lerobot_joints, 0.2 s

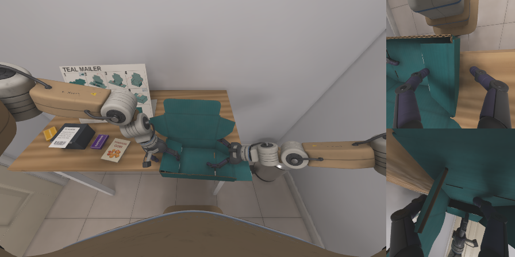R joints 64 45 -114 104 3 -4 -48, 378 -86 889, 31 78 -54, -95 21 -25, 92, tips 0 -55 147, 0 54 146. L joints 92 23 -112 109 -56 -4 81, 333 118 910, -1 -23 -97, 5 97 -23, 83, tips 0 48 147, 0 -52 147. Torso joints 572. Base. Head 0 52. Camera 90 0 1435, 62 0 -79, 0 -100 0
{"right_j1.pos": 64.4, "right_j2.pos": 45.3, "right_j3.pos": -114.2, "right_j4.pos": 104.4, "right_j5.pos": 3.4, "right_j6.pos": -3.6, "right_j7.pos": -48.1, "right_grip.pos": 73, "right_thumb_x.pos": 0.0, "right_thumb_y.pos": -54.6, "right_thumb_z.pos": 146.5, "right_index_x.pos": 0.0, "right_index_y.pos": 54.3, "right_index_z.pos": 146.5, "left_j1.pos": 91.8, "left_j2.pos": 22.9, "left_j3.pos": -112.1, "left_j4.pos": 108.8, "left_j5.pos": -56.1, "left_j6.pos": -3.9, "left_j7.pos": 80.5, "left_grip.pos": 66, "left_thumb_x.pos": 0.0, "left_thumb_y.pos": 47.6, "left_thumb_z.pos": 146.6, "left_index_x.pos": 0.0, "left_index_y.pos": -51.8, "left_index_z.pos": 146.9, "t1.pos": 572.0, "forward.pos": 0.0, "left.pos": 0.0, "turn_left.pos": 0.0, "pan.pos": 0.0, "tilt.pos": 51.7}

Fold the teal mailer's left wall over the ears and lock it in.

{"right_j1.pos": 63.4, "right_j2.pos": 44.9, "right_j3.pos": -114.7, "right_j4.pos": 104.1, "right_j5.pos": 4.6, "right_j6.pos": -5.8, "right_j7.pos": -51.0, "right_grip.pos": 75, "right_thumb_x.pos": 0.0, "right_thumb_y.pos": -54.2, "right_thumb_z.pos": 146.7, "right_index_x.pos": 0.0, "right_index_y.pos": 56.3, "right_index_z.pos": 148.4, "left_j1.pos": 92.8, "left_j2.pos": 21.2, "left_j3.pos": -113.3, "left_j4.pos": 109.2, "left_j5.pos": -56.5, "left_j6.pos": -3.8, "left_j7.pos": 82.6, "left_grip.pos": 57, "left_thumb_x.pos": 0.0, "left_thumb_y.pos": 44.6, "left_thumb_z.pos": 145.6, "left_index_x.pos": 0.0, "left_index_y.pos": -44.4, "left_index_z.pos": 146.6, "t1.pos": 569.1, "forward.pos": 0.1, "left.pos": -0.1, "turn_left.pos": 0.0, "pan.pos": 0.0, "tilt.pos": 51.6}
